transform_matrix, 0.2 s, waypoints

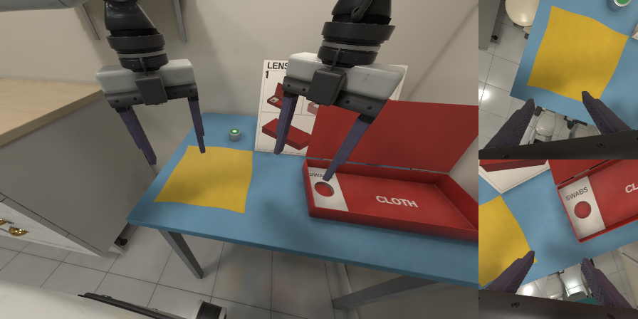R 400 -50 170, -4 4 -100, -49 -87 -2, 93. L 381 209 157, -1 -2 -100, 55 -84 1, 93. Base. Camera 151 19 381, 71 16 -68, 22 -97 0
right matrix: 0.870 -0.491 -0.037 0.400 -0.490 -0.871 0.040 -0.050 -0.052 -0.016 -0.999 0.170; gripper: 0.093
left matrix: 0.838 0.545 -0.014 0.381 0.545 -0.838 -0.025 0.209 -0.025 0.013 -1.000 0.157; gripper: 0.093
base: 0.000 0.000 0.000

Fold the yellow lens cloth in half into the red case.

right matrix: 0.799 -0.601 -0.034 0.413 -0.598 -0.799 0.061 -0.033 -0.064 -0.029 -0.998 0.157; gripper: 0.086
left matrix: 0.748 0.663 -0.010 0.393 0.663 -0.748 -0.027 0.220 -0.025 0.013 -1.000 0.146; gripper: 0.086
